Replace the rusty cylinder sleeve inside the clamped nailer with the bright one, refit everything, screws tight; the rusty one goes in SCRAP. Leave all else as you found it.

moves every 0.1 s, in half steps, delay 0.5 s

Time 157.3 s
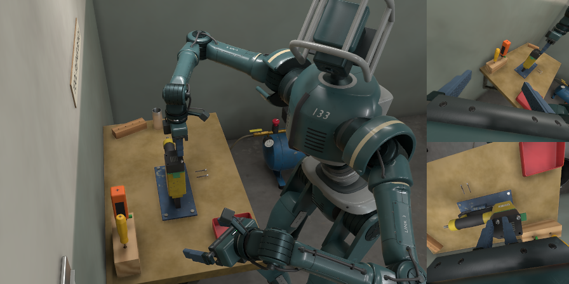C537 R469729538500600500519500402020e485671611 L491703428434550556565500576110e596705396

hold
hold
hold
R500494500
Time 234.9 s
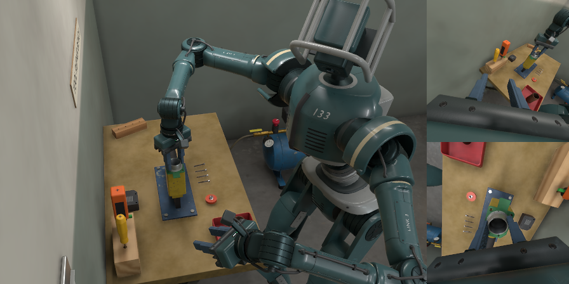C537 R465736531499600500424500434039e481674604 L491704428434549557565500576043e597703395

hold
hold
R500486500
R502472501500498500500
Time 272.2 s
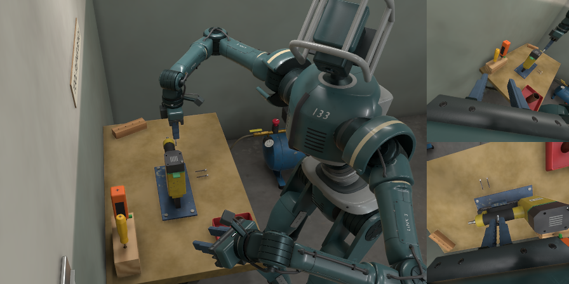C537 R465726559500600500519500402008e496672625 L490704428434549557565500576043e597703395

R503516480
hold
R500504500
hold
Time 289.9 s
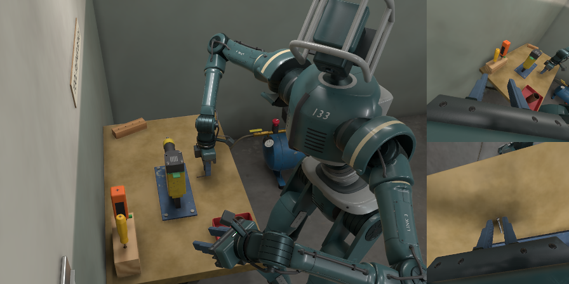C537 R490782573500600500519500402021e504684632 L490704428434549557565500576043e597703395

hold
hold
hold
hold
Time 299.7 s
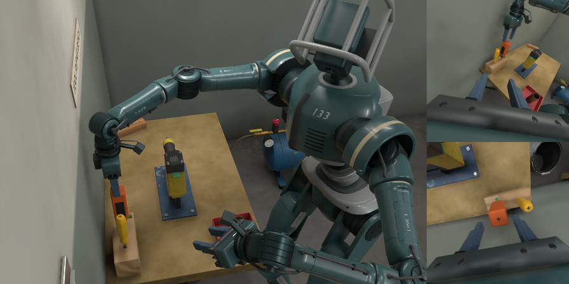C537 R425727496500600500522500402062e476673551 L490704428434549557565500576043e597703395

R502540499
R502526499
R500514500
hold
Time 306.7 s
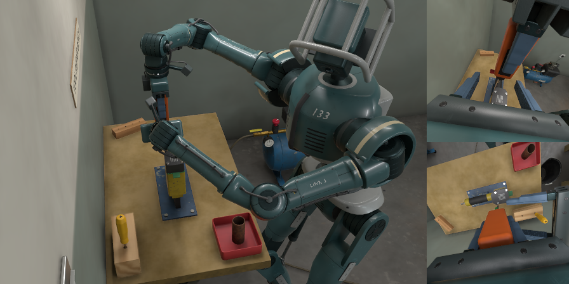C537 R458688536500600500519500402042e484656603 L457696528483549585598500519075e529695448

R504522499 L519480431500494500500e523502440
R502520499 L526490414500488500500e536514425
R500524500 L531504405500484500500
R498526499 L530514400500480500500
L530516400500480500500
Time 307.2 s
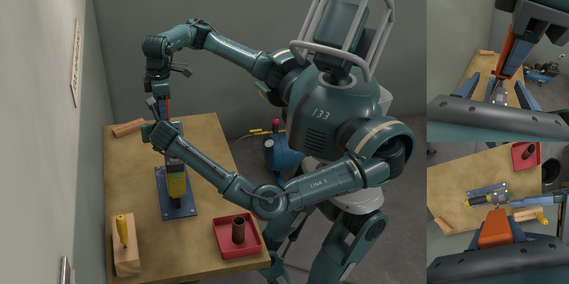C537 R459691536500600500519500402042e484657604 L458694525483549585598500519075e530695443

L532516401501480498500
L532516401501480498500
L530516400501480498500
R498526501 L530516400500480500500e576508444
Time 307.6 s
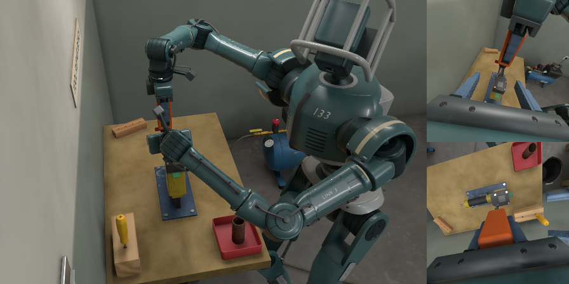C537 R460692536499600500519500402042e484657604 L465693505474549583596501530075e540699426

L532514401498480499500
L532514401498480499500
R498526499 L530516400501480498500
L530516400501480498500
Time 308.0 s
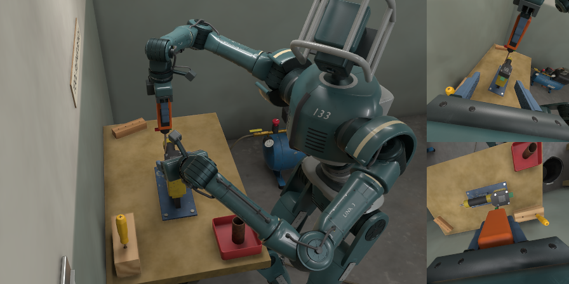C537 R460692536499600500519501402042e484657604 L472696483461549578590500545075e556705411

L531516398500480500500
R498526501 L532514401500480500500
L530514407500480500500
L525512418500482500500e563486484
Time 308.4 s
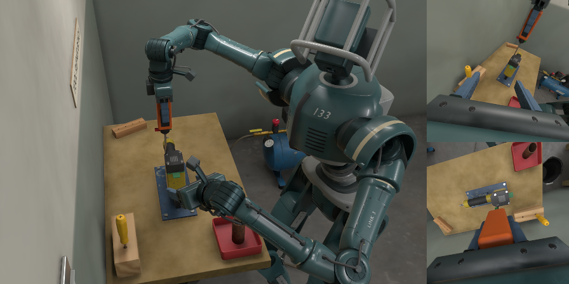C537 R460692536499600500519500402042e484658604 L479699461449550570581501558075e574706401

L516510442501488498500
L508508465499494498500
L500504484
R498526499 L497502495500498500500
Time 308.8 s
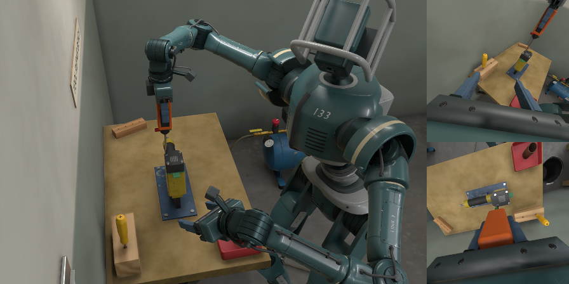C537 R460692536499600500519501402042e484658604 L487702439439549562571500570075e591705396

hold
hold
hold
hold
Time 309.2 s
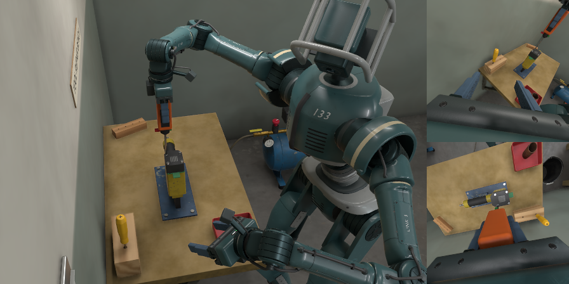C537 R460692536499600500519500402042e484658604 L491704428434550557566500575075e597704395

hold
R498524501
L498500499
hold
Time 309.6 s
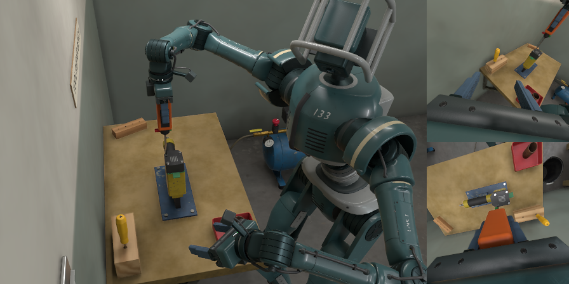C537 R460693536499600500519501402042e484658604 L491704428434549557565500576075e597704395

hold
hold
hold
hold
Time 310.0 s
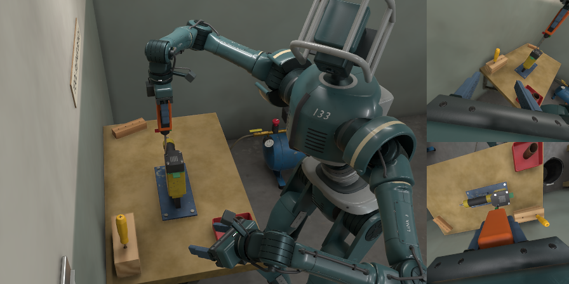C537 R460693535499600501521501402042e484658604 L491704428434549557565500576075e597704395

hold
hold
hold
L494502500
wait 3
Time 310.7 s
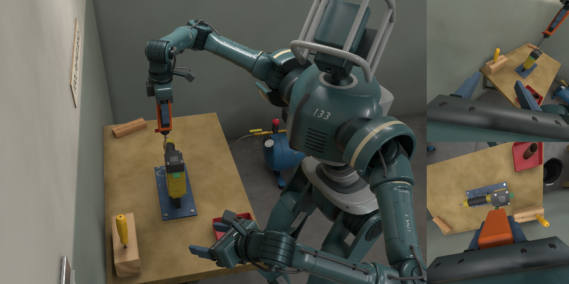C537 R460693536499600500520500402042e484658604 L491704428434549557565500576075e597704395

R498510499
R500496500
R506482502e504486501
R518470503
R542466508
R561468513
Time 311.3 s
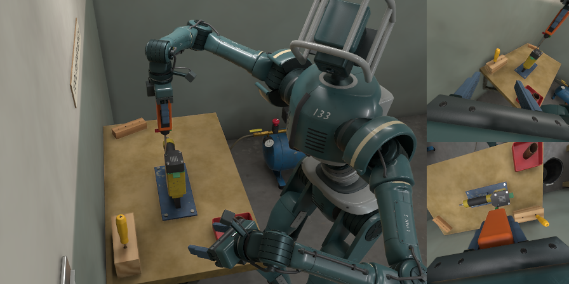C537 R460693536499600500520500402042e484658604 L490704428434549557565500576075e597704395

R543502510 L502502501
R521518506
R510524501
R504524499
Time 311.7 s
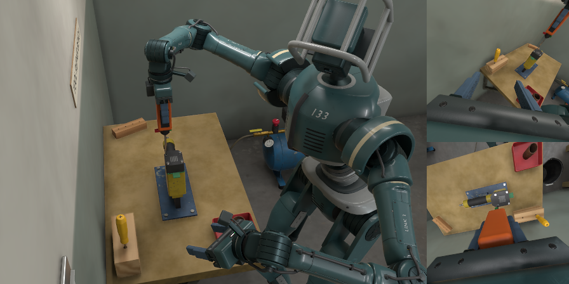C537 R462691536499600500519500402042e485656605 L489704428434550557565500576075e597703395

R500520500
R498524499
hold
hold
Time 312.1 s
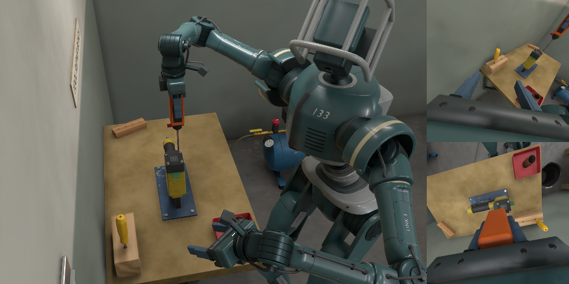C537 R470691538500600500519500402042e486657608 L490704428434550557565500576075e597703395

hold
R498526501
hold
hold
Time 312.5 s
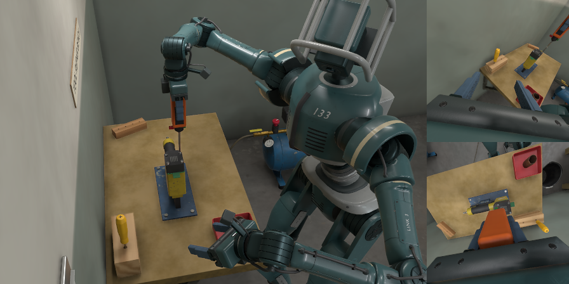C537 R471692538499600500519500402042e486657608 L490704428434549557565500576075e597703395

hold
hold
hold
hold
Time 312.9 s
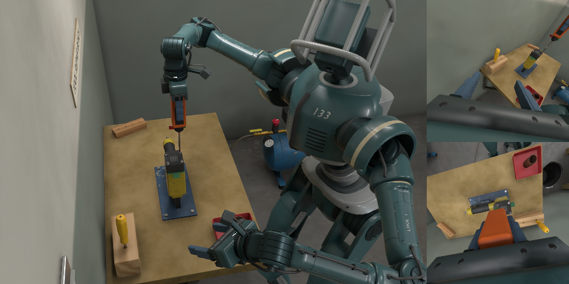C537 R471692538499600500519500402042e486658608 L490704428434549557565500576075e597703395

R496526499
hold
hold
hold
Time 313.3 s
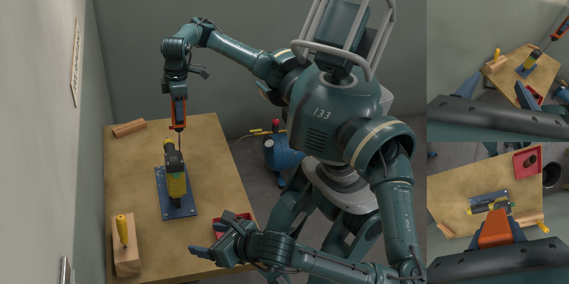C537 R471692538499600500519500402042e486658608 L490704428434549557565500576075e597703395

hold
hold
hold
R498524499
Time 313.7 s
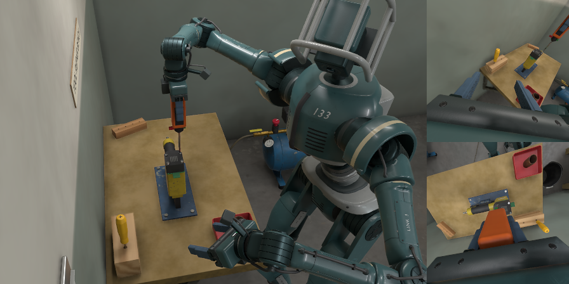C537 R471692538500600500519501402042e486658608 L490704428434549557565500576075e597703395

hold
R498524501
hold
hold
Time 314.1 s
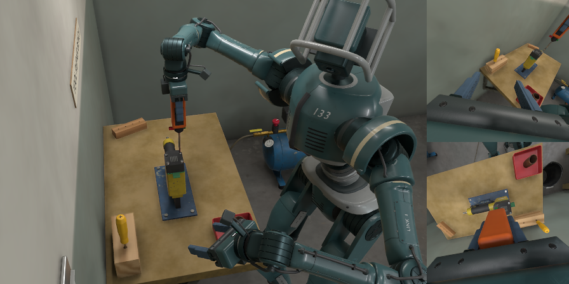C537 R471692538500600500519500402042e486658608 L490704428434549557565500576075e597703395

hold
hold
hold
hold
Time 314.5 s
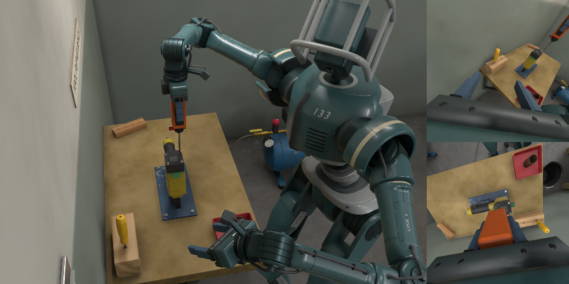C537 R471693538499600500519500402042e486658608 L490704428434549557565500576075e597703395

hold
R498522501498504499500
hold
hold
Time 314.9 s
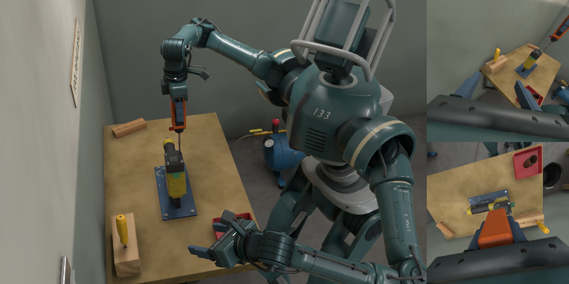C537 R471693538499600500520501402042e486658608 L490704428434549557565500576075e597703395

R498508501
R498496499
R500482492
R502470480
R508466458e491472466
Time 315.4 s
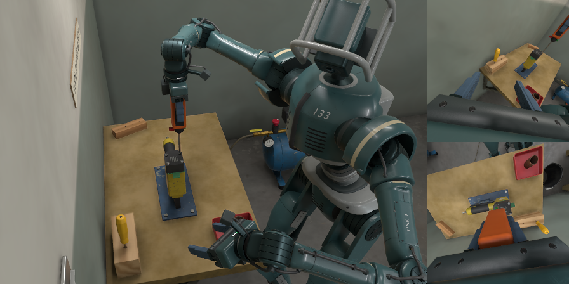C537 R471693538499600500520501402042e486658608 L490704428434549557565500576075e597703395

R514476444e489472457
R510506457
R502518478
R500524492
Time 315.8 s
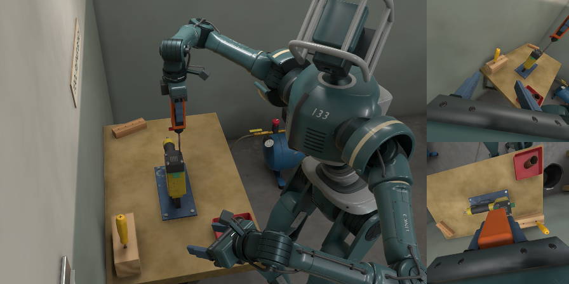C537 R470692537500600501520501402042e485657606 L490704428434550556565500576075e597704395

R502524499
R500520500
R498524499
R496526501
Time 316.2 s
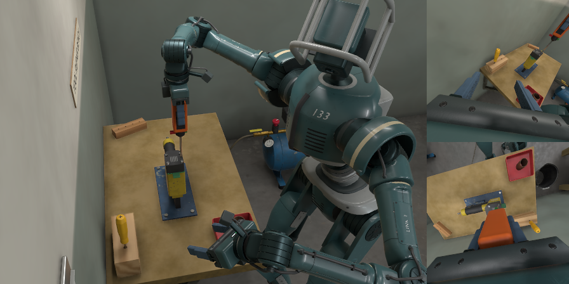C537 R472690527500600500519500402042e483654599 L490704428434550557565500576075e597704395

R496526501
hold
hold
hold
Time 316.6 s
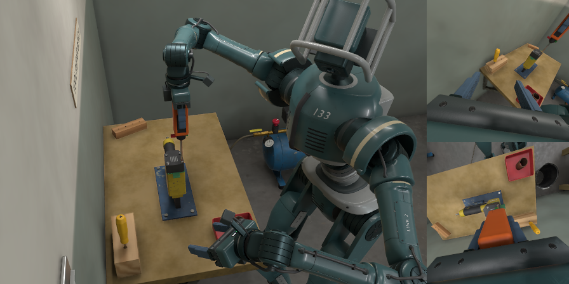C537 R473692527499600500519500402042e483654599 L490704428434549557565500576075e597704395

hold
R498524501
hold
hold
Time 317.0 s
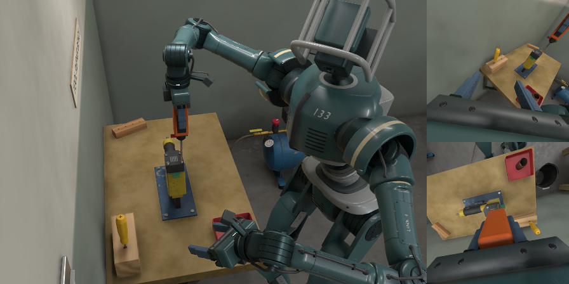C537 R473692527499600500519500402042e483655599 L490704428434549557565500576075e597704395

R496524501
hold
hold
R498524501
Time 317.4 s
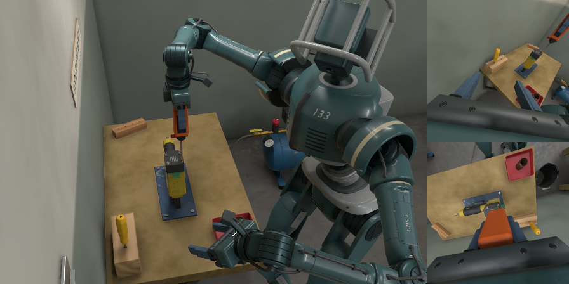C537 R473692527499600500519500402042e483655599 L490704428434549557565500576075e597704395

hold
R496524501
hold
hold
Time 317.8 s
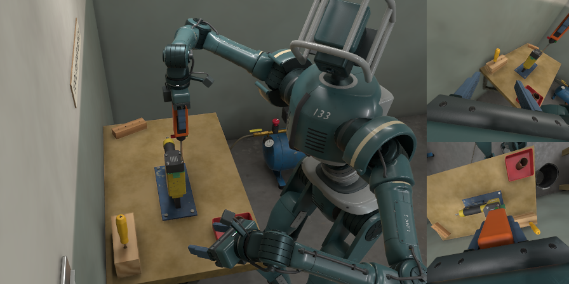C537 R473692527500600500519500402042e483655599 L490704428434549557565500576075e597704395

R498524501
hold
hold
R496524499
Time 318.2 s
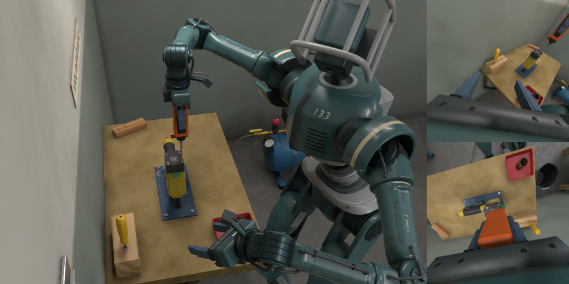C537 R473692527500600500519500402042e483655599 L490704428434549557565500576075e597704395

hold
hold
hold
hold
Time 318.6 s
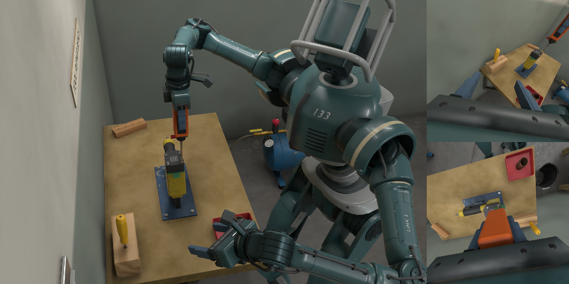C537 R473693527499600500519500402042e483655600 L490704428434549557565500576075e597704395

hold
hold
R497522503
hold
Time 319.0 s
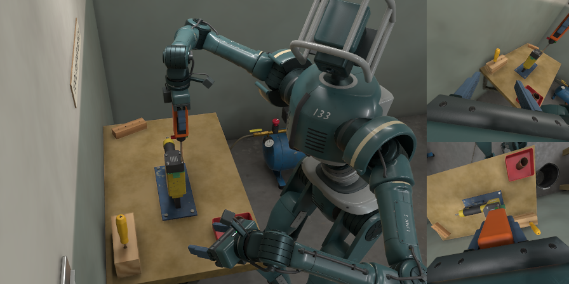C537 R473693527499600500519500402042e482655599 L490704428434549557565500576075e597704395

hold
R498508501
R496496501
R488482499
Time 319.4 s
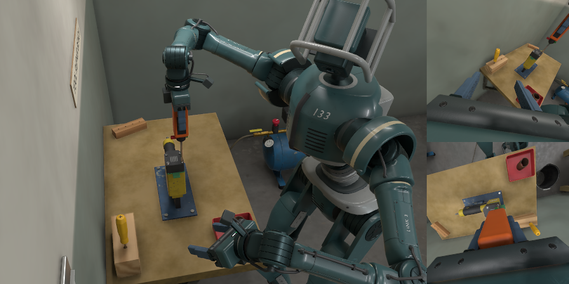C537 R473693527499600501520501402042e482655599 L490704428434549557565500576075e597704395

R478470496
R460468493
R451490490
R457508492
R474516495e498500493
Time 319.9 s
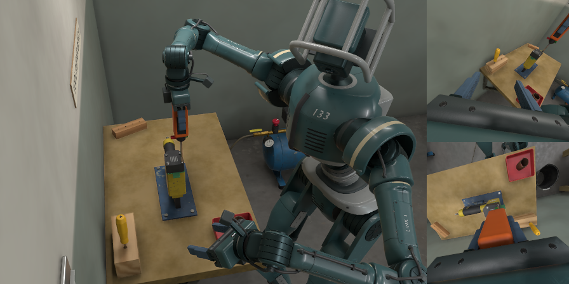C537 R472693527501600500520500402042e482655599 L490704428434550557565500576075e597704395

R492520498
R498522499
R500520500
R498524499
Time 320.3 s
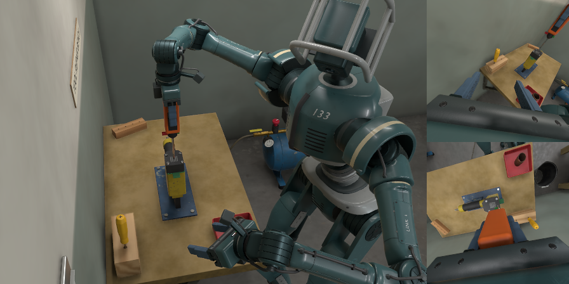C537 R464689525500600500519500402042e481654595 L490704428434549557565500576075e597704395

hold
hold
R498526499
hold
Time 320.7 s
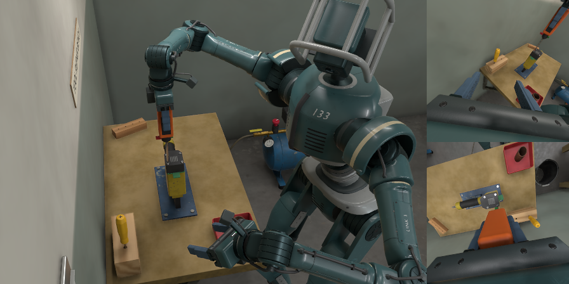C537 R462692525500600500519500402042e481655595 L490704428434549557565500576075e597704395

hold
R496526501
hold
hold
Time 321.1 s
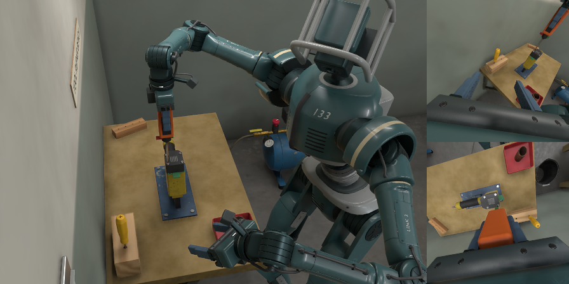C537 R462692525500600500519500402042e481655595 L490704428434549557565500576075e597704395

hold
hold
R498526499
hold
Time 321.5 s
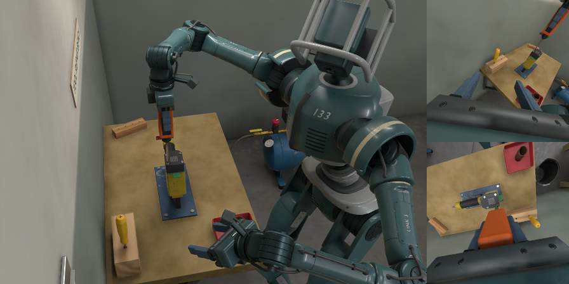C537 R462692525500600500519500402042e481655595 L490704428434549557565500576075e597704395

hold
hold
hold
hold
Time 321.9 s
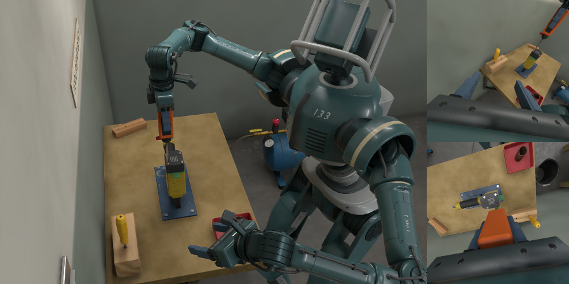C537 R462692525500600500519500402042e481655595 L490704428434549557565500576075e597704395

R498526501
hold
hold
hold
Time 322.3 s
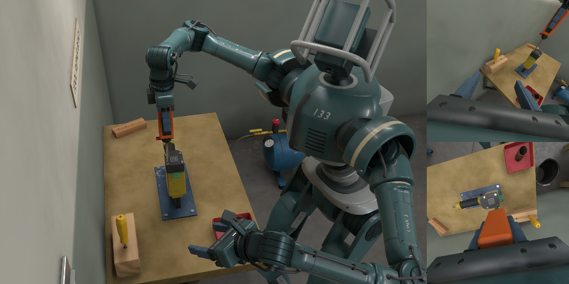C537 R462692525499600500519500402042e481655595 L490704428434549557565500576075e597704395

hold
hold
hold
hold
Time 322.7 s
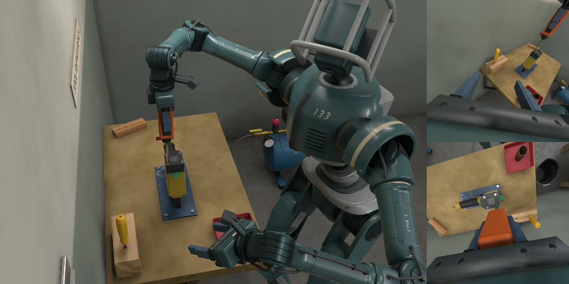C537 R462692525499600500519500402042e481655595 L490704428434549557565500576075e597704395

hold
hold
R498522501
hold
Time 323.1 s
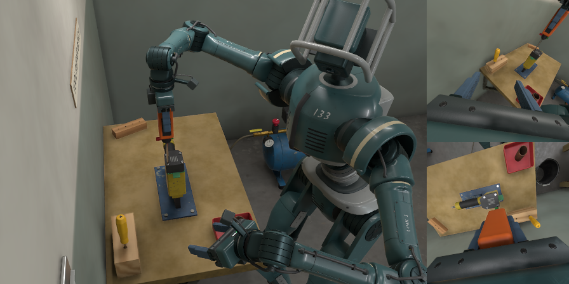C537 R462693525499600500519500402042e481655595 L490704428434549557565500576075e597704395

hold
R498510501
R496498501
R494480498
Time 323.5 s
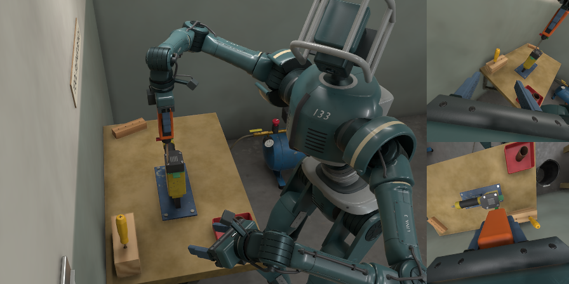C537 R462693525499600500520501402042e481655595 L490704428434549557565500576075e597704395

R490466493
R478468481
R466500472499500502500
R450536463500498500500
R442556457
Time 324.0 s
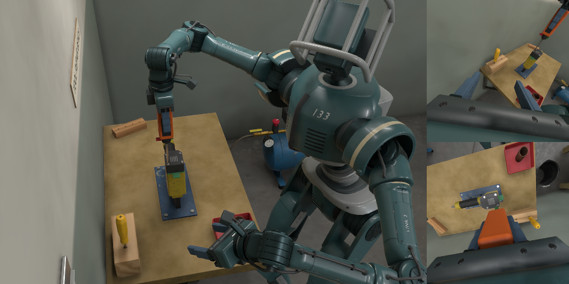C537 R461693525501600501520500402042e481655595 L490704428434550557565500576075e597704395

R441562452e483520443
R441562450499498502500e486520440
R441564452e485526434
R439566452500498500500e491530429
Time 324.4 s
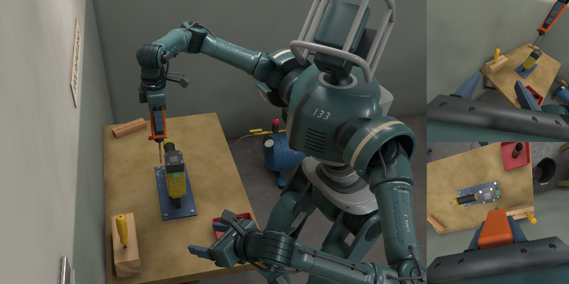C537 R454692519500600500520500402042e479655588 L490704428434550556565500576075e597704395

R439566452
R441562452499498502500
R453558462
R466554474
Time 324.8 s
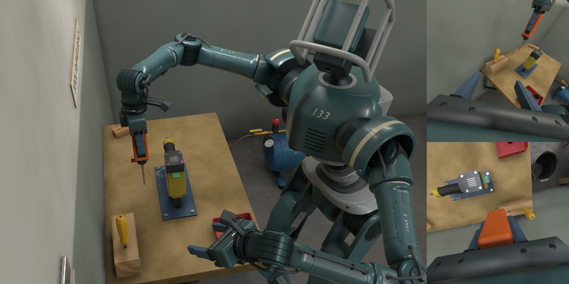C537 R441705509500600500520500402042e476660575 L490704428434550556565500576075e597704395

R481542486
R493528494
R499512498
R500504500
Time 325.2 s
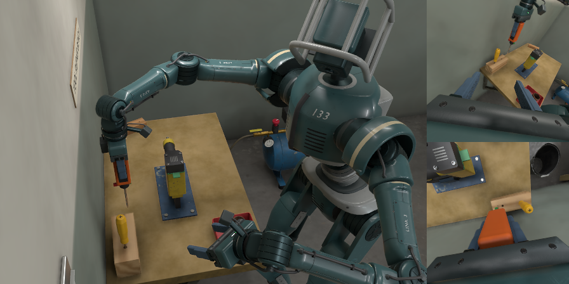C537 R428719499500600500522500402042e475667558 L490704428434550556565500576075e597704395

hold
hold
hold
hold
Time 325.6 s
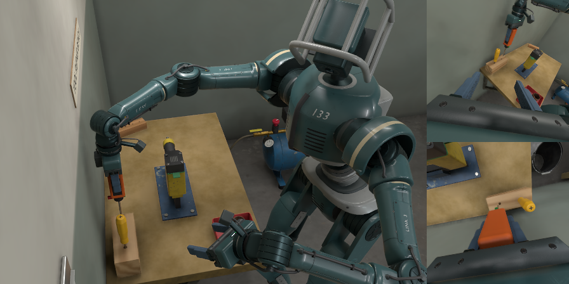C537 R426726497500600500522500402042e476671554 L490704428434550556565500576075e597704395

hold
R504506495
R505514491
R505520491
R504524495
R503526497
R501528498
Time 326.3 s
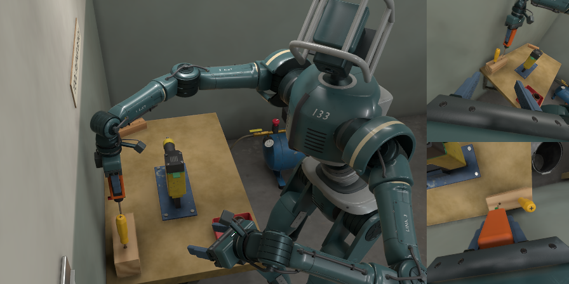C537 R426726497500600500522500402042e476671553 L490704428434549557565500576075e597704395

R500536500
R500544500
R500548500
R500546500
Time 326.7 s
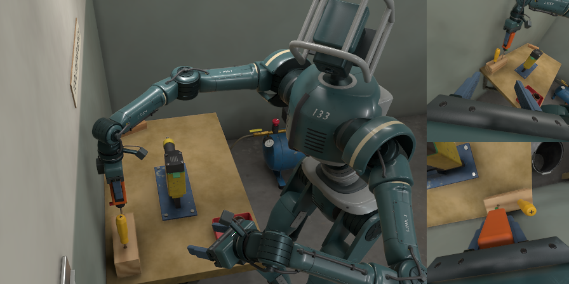C537 R427732496500600500522500402042e476674553 L490704428434549557565500576075e597704395

R500534500
R502522501501500498522
R502510501
hold
